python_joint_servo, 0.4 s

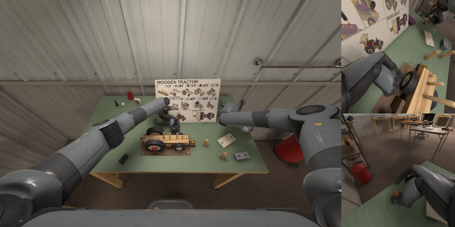R joints 65 52 -109 71 67 -78 -153, 569 -485 868, 40 -43 -81, -83 -55 -11, 21, tips 17 20 124, 26 73 125, 6 44 75, -13 40 67. L joints 56 12 -60 41 101 -68 3, 532 -43 859, -77 -28 -57, -60 62 50, 0, tips 23 -44 81, 23 -47 124, 6 -44 75, -13 -40 67. Torso joints 776. Base. Head 0 50. Camera 128 0 1527, 64 0 -77, 0 -100 0
right.servo_j([1.128, 0.909, -1.907, 1.239, 1.175, -1.365, -2.670])
right.gripper.move(0.021)
right.move_thumb(0.017, 0.020, 0.124)
right.move_index(0.026, 0.073, 0.125)
right.move_middle(0.006, 0.044, 0.075)
right.move_ring(-0.013, 0.040, 0.067)
left.servo_j([0.974, 0.211, -1.047, 0.714, 1.763, -1.180, 0.057])
left.gripper.move(0.000)
left.move_thumb(0.023, -0.044, 0.081)
left.move_index(0.023, -0.047, 0.124)
left.move_middle(0.006, -0.044, 0.075)
left.move_ring(-0.013, -0.040, 0.067)
torso.move(0.776)
base.move(0.000, 0.000, 0.000)
head.move(0.002, 0.873)

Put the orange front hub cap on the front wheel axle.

right.servo_j([1.121, 0.904, -1.910, 1.225, 1.165, -1.355, -2.671])
right.move_index(0.026, 0.072, 0.125)
right.move_middle(0.006, 0.044, 0.074)
left.move_thumb(0.024, -0.044, 0.080)
left.move_index(0.024, -0.047, 0.124)
left.move_ring(-0.013, -0.041, 0.067)
head.move(0.002, 0.874)
